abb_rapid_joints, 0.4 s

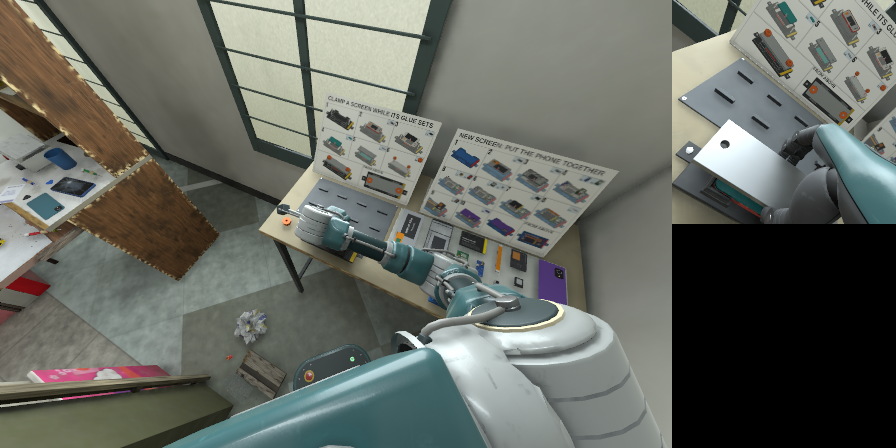R joints 24 27 -49 111 -2 -107 89, 475 -125 73, 0 0 -100, 71 -71 0, 52, tips 16 14 124, 24 81 126, 7 81 125, -10 43 56, -22 42 50. Torso joints 838. Base. Head -18 57. Camera 119 -25 691, 51 -17 -84, -32 -95 0
MoveAbsJ [23.7,27.5,-48.9,111.1,-1.7,-106.7,88.8], vmax, fine, tool0;
g_MoveTo 52.3;
Set_thumb [15.6,13.5,124.3];
Set_index [23.9,80.9,125.6];
Set_middle [6.7,80.8,125.3];
Set_ring [-10.0,43.3,55.8];
Set_little [-21.8,41.8,50.4];
Set_torso [837.5];
Set_base [0.0,0.0,0.0];
Set_head [-18.4,57.3];

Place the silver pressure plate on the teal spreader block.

MoveAbsJ [23.0,27.6,-49.1,110.1,-2.0,-104.9,88.9], vmax, fine, tool0;
g_MoveTo 37.6;
Set_thumb [17.0,39.6,119.1];
Set_index [22.6,67.6,123.2];
Set_middle [6.3,66.5,122.1];
Set_ring [-10.1,43.5,55.6];
Set_little [-21.5,41.8,50.4];
